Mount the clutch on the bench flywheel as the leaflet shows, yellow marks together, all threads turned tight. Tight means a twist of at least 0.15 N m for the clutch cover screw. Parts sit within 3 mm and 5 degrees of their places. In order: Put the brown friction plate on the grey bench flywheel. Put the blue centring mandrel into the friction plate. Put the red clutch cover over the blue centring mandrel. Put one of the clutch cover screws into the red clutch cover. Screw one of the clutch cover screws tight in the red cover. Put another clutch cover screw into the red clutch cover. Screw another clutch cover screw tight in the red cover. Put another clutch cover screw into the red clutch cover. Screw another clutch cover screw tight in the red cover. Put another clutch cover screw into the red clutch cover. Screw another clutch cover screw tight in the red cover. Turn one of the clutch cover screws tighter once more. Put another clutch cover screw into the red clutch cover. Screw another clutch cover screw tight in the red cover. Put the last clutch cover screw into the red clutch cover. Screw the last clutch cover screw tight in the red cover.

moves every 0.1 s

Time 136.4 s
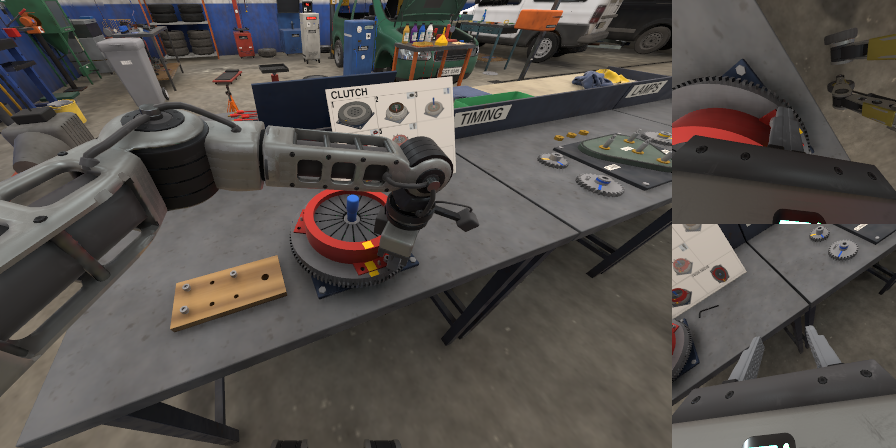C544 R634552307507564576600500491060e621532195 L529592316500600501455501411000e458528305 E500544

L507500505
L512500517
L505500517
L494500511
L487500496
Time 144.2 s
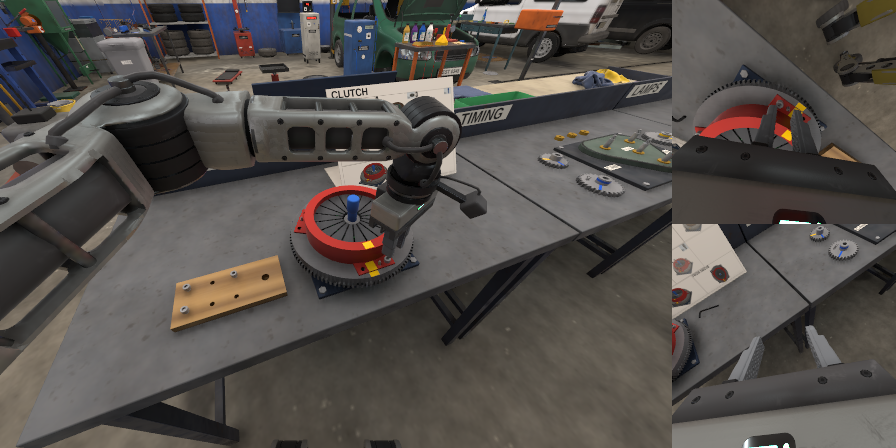C544 R634552306507564576600500491060e622532194 L527580318500600501429500429021e455521305 E500544

L450495499500508500500
L441503501499509500500
L440505501499509500500
L441506500499509501500
L441508500500509501500
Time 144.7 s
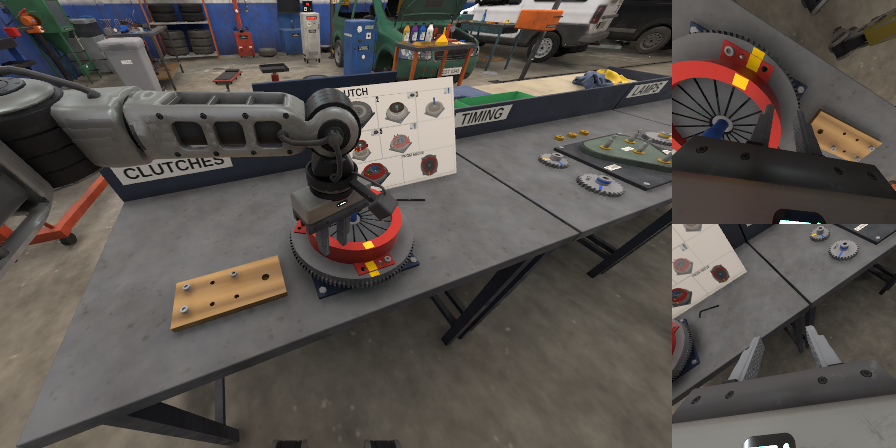C544 R634552306507564576600500491060e622532194 L497579317500600501418501443028e426521303 E500544

L442513501500508500500
L442516500499508500500
L443518500499509501500e454506474
L444518500499509501500
L447517501500508500500
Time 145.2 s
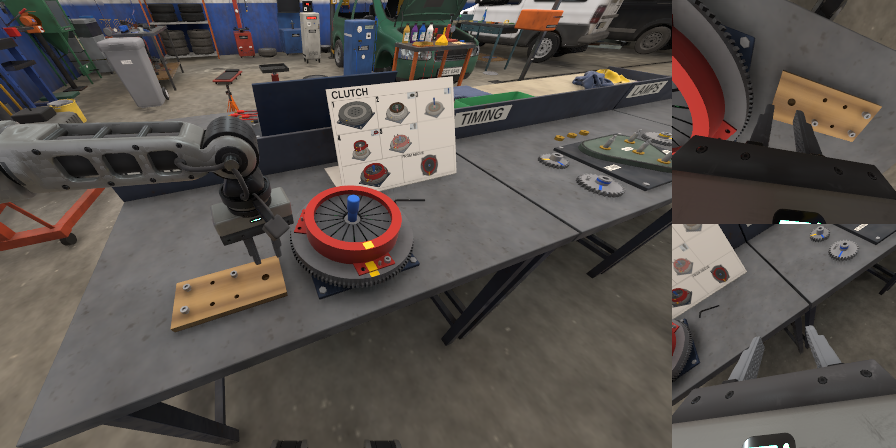C544 R634552306507564576600500491060e622532194 L466587318500600500410500457028e399525290 E500544

L452516500500507500500
L464516500500506501500
L476516500500504501500
L488514501
L495511500
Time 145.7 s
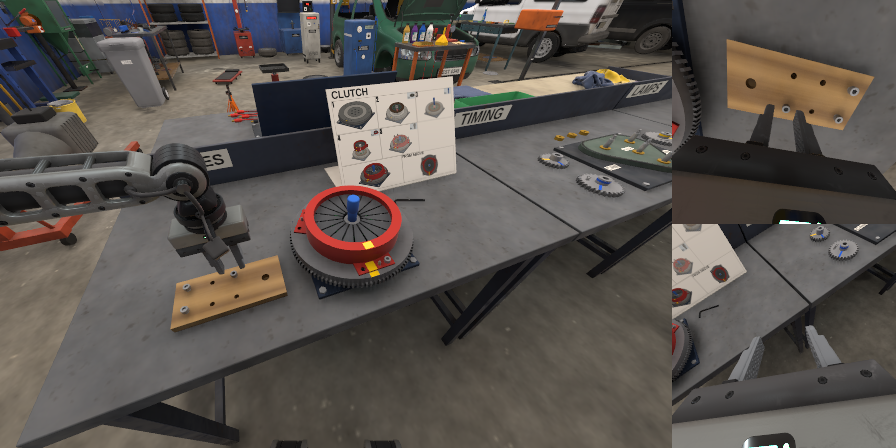C544 R634552306507564576600500491060e622532194 L449595318500600500406500465028e389529279 E500544

L499506500
hold
hold
hold
L498507501499500500500
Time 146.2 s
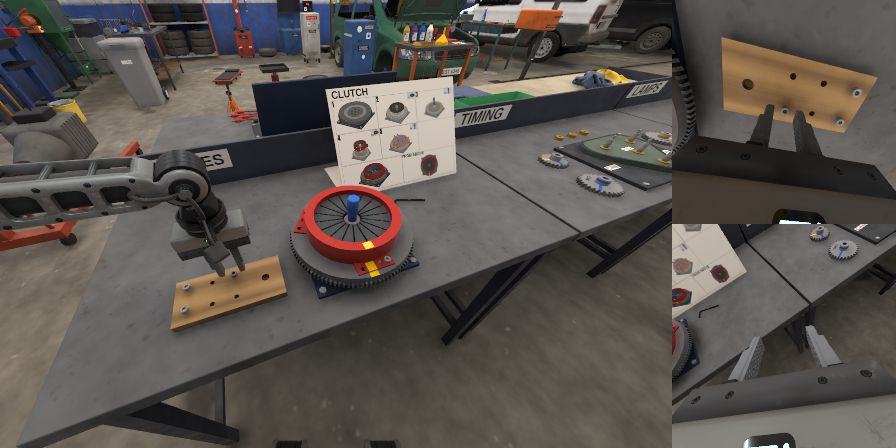C544 R634552306507564576600500491060e622532194 L448597318500600500406500465028e389530279 E500544

L497514501
L498514501
L499509500500500499500
L500505500
hold
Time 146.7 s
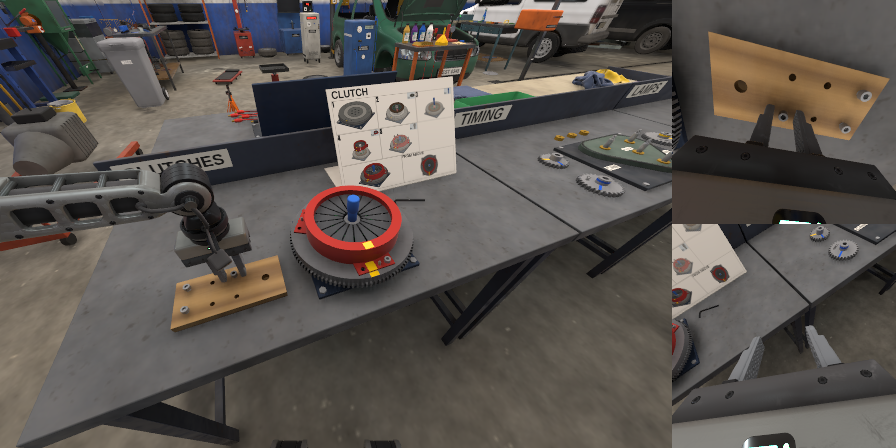C544 R634552306507564576600500491060e622532194 L448602318501600499406500465028e389532279 E500544

L500500500
L500499500500500500472
hold
L500500500
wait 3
L500495500
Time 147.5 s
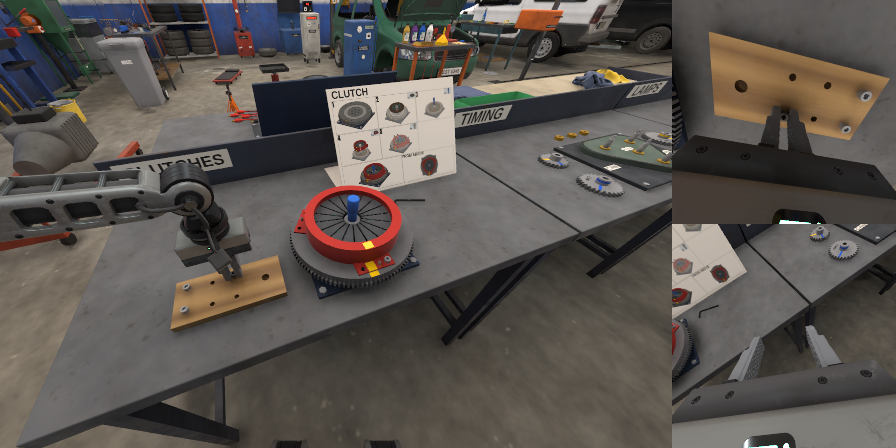C544 R634552306507564576600500491060e622532194 L447602318501600500406500465011e389532279 E500544

L500490500
L500486500
L502484500
L510480500
Re500500499 L521477499500501500500e511488513
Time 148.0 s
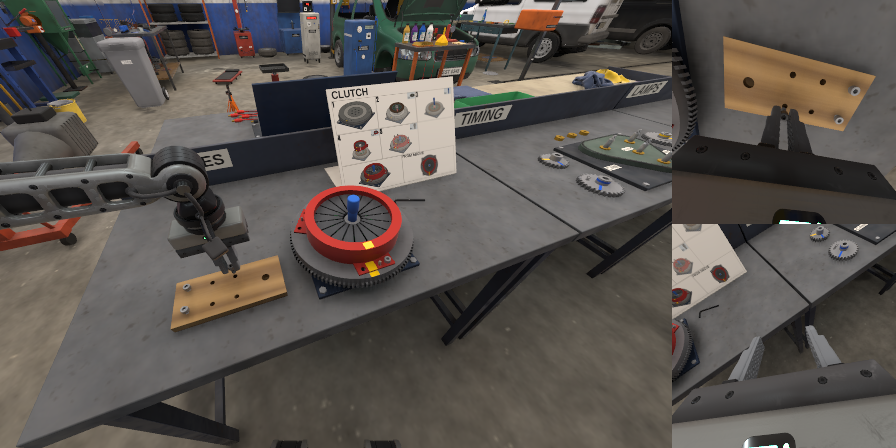C544 R634552306507564576600500491060e622532194 L449595318501600499406500465011e389530279 E500544

L537477498500502500500e521487522
L550479497500503501500e531490530
L556480497500503500500e539489532
L557479496500502500500e542490530
L557479496500502500500e546489527
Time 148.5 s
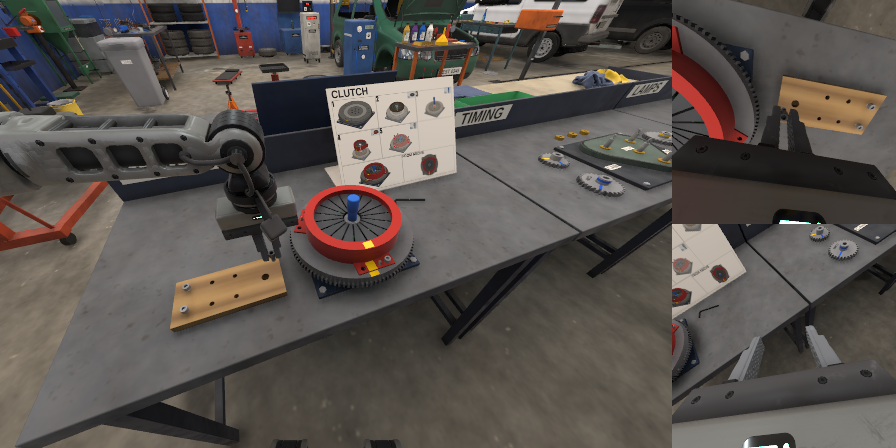C544 R634552306507564576600500491060e622532194 L474583316500600500405500469011e406523294 E500544

L557480496500502500500
L558482497500502499500
L558483496500503499500
L555488496
L549495497500502500500
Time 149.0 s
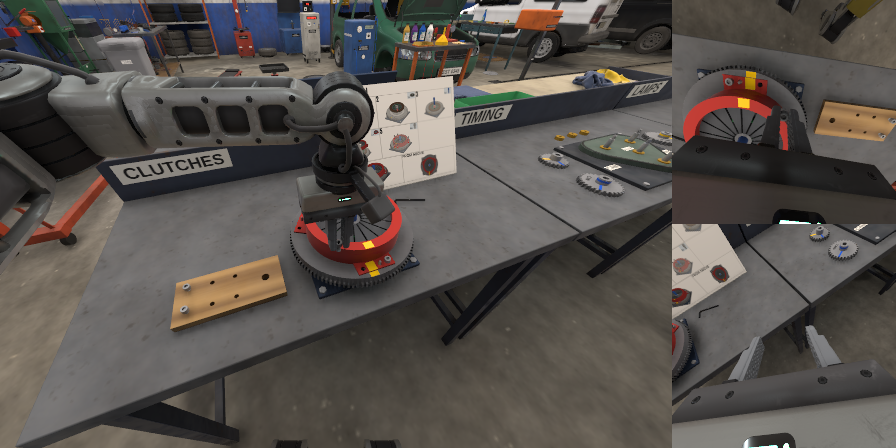C544 R634552306507564576600500491060e622532194 L502574314500600499404500473011e434518304 E500544

L533509500
L517522502
L505528503
L500526503
L499519502
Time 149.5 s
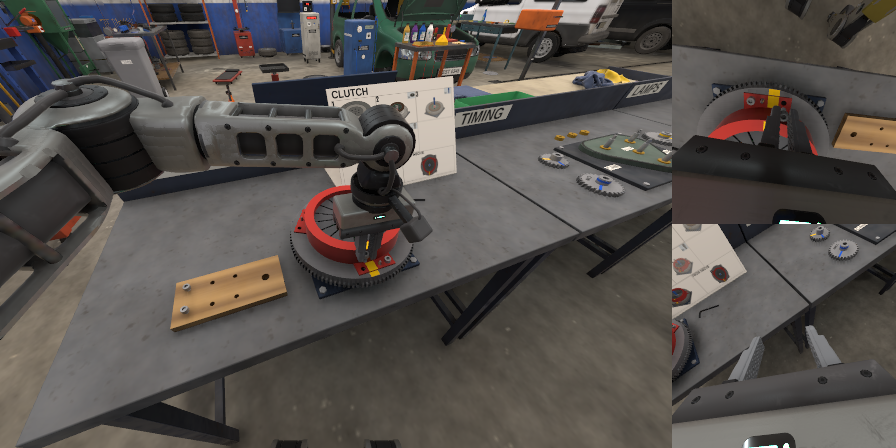C544 R634552306507564576600500491060e622532194 L515583315500600499403500474011e443524305 E500544

L499513501
L500506501
L500502500
L500500500
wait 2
L500501500
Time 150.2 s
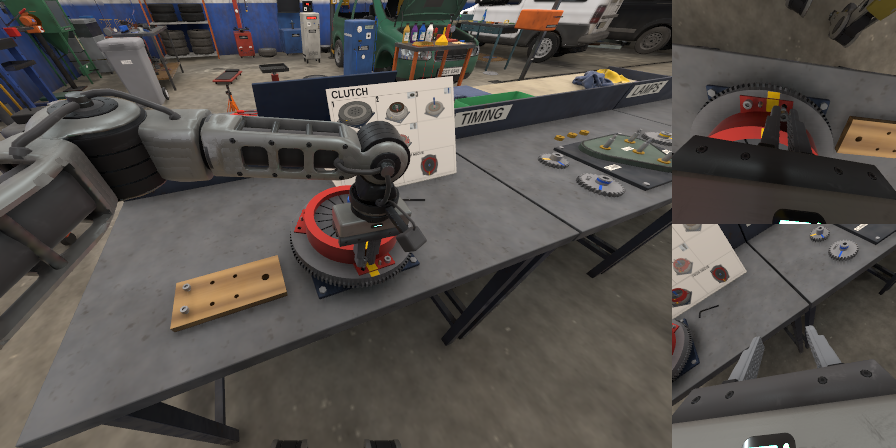C544 R634552306507564576600500491060e622532194 L514587315500600499403500474011e443525305 E500544

L500502499
L500503498
L500504499
L500505500
L500506500
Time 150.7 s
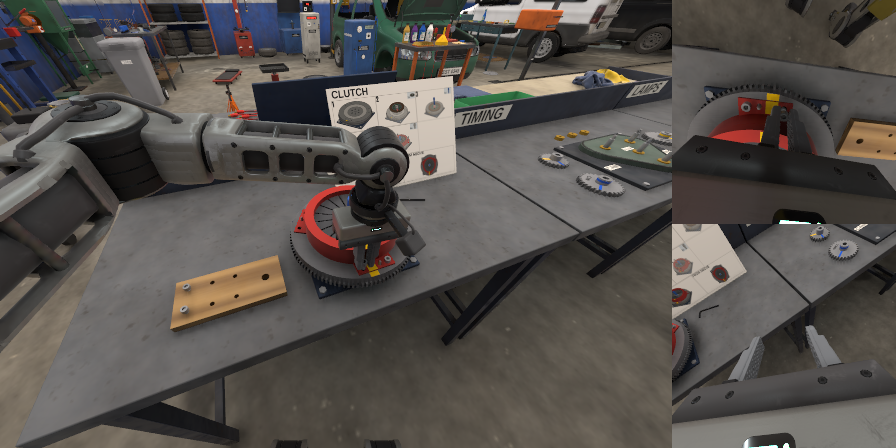C544 R634552306507564576600500491060e622532194 L514589315500600499403500474011e443526305 E500544

L500505500
L500505500
L500505500
L500505500
L500505500
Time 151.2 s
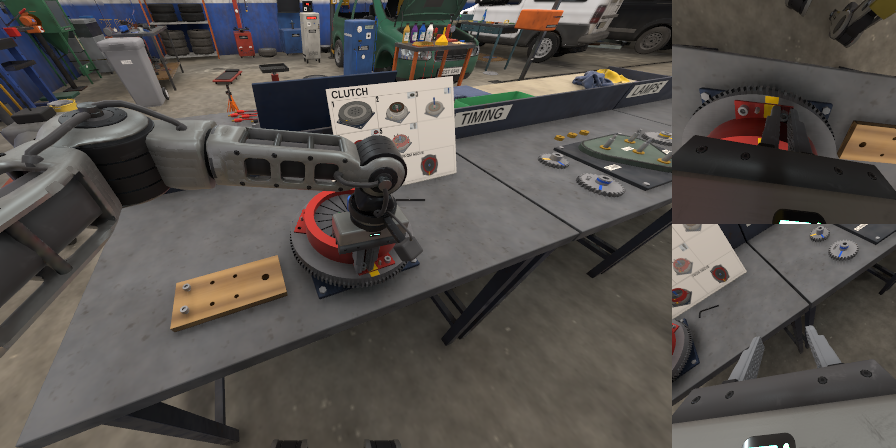C544 R634552306507564576600500491060e622532194 L514591315500600499403500474011e443528305 E500544

L500506500
L500500500
hold
hold
hold
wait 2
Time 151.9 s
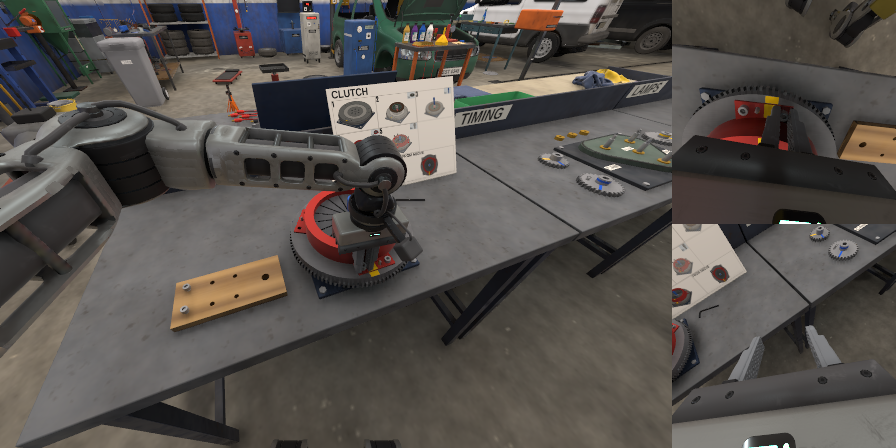C544 R634552306507564576600500491060e622532194 L514591315500600499403500474011e443528305 E500544

L500500500500500500510
L500500500500500500507
hold
hold
L501500497500501499500
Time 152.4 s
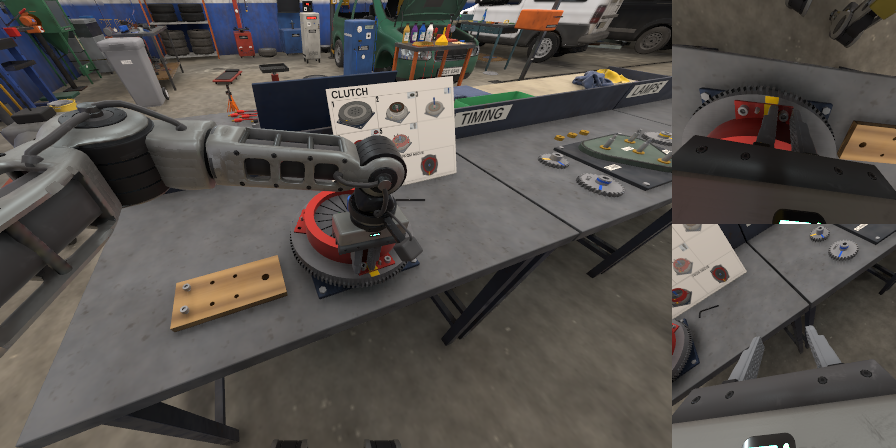C544 R634552306507564576600500491060e622532194 L514591315500600499403500474018e443528305 E500544

L503502489500503499500
L506503485500504500500
L509502491500505501500
L509500501500504500482
L504500510500502500500
